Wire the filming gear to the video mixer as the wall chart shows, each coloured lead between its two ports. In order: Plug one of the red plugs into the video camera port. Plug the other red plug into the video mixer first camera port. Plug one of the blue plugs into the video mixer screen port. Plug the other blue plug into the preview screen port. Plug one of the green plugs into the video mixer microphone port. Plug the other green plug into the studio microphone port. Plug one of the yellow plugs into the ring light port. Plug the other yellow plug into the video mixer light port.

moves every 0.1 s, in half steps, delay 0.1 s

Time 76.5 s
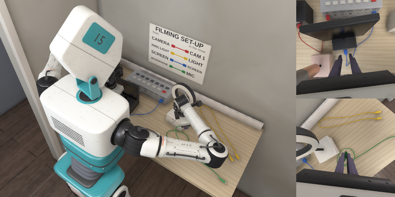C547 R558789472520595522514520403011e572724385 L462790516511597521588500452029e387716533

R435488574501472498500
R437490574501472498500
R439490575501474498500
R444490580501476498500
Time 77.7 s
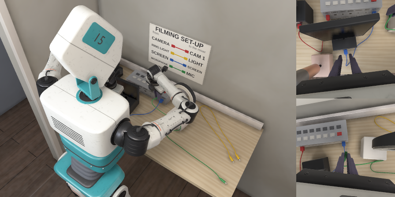C547 R522789526513596525568510427011e551725441 L462791516511597521588500452029e387716533

R480566561496476491500
R486576546498480491500
R492578531498482491500
R497560518500488494500
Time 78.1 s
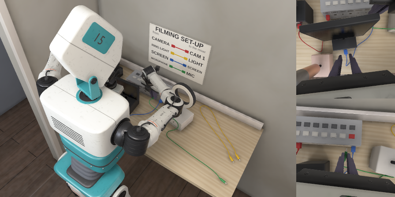C547 R518804538515596524579503439011e536729452 L462791516511597521588500452029e387716533

R500540506501494496500
R502522501501496498500
hold
hold
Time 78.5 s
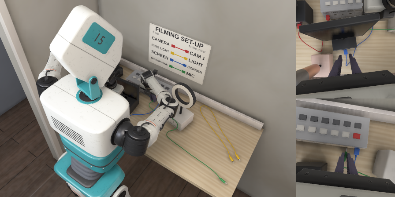C547 R518811540516596524583500444011e531733454 L462790516511597521588500452029e387716533

hold
R503500503
R504500507
R505498512
R507498514
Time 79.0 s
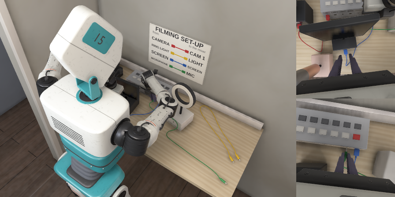C547 R518811541516596524582500443011e530733454 L462791516511597521588500452029e387716533

R509500515
R510500515
R512500518
R512502518
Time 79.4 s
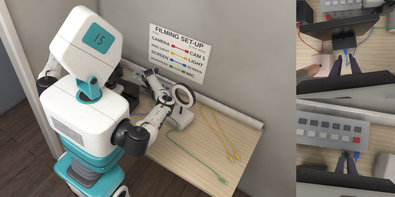C547 R519811543516596523582500443011e526732456 L462790515511597521588500452029e387716533

R513502520
R515502521
hold
hold
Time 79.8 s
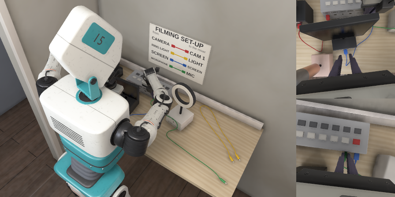C547 R520811544515596522582500443011e524732457 L462790515511597521588500452029e387716533

R505500505
R499500498
R495500495
R495500495
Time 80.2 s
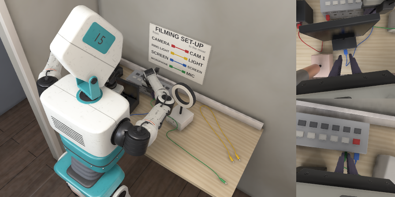C547 R520811544516596524582500443011e526732456 L462791516511597521588500452029e387716533

hold
hold
R499500498498500499515
R500500500
hold
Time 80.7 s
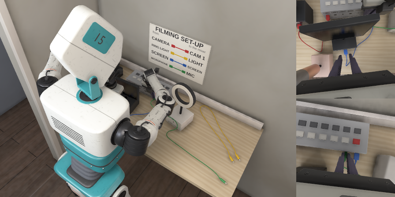C547 R520811544517596525582500443011e526732456 L462791516511597521588500452029e387716533

R500498500
R502490501
R501478498
R497464495
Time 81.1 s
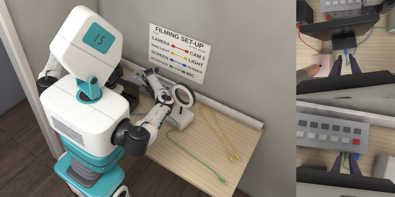C547 R520810545517596524582500443026e526732456 L462791516511597521588500452029e387716533

R495452495
R494442492
R492438490
R494444490
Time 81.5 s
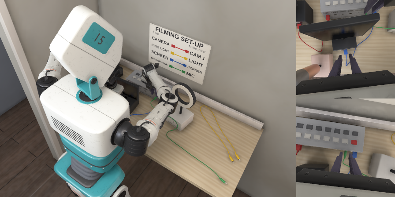C547 R519800543517596524582500443026e531727456 L462791516511597521588500452029e387716533

R494456490
R495478495
R501494498
R500500500
